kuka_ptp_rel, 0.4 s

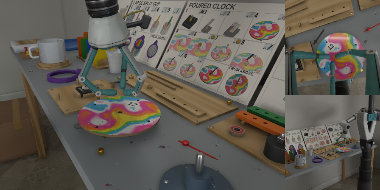R joints 92 39 -114 117 -113 63 42, 432 -78 56, 21 7 -98, -72 -67 -20, 17, tips 0 -15 167, 13 8 168, -13 8 168. Torso joints 424. Camera 178 -519 284, 53 75 -39, 82 -58 0

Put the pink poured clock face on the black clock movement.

PTP_REL {A1 -0.16, A2 -0.54, A3 0.08, A4 -4.12, A5 8.54, A6 3.25, A7 -6.54}
GRIP(17.7)
